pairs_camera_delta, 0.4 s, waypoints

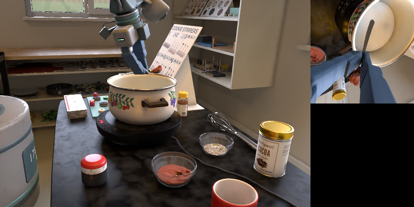R -37 -94 768, 21 79 57, 33 -61 72, 3. Base. Camera 397, 2 -95 -32

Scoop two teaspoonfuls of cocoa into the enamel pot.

position x=-17 y=-23 z=+46 rotation rx=+0.0 ry=+3.0 rz=+1.1 grip=-3 | base forward=+0 left=+0 turn_left=+0.0
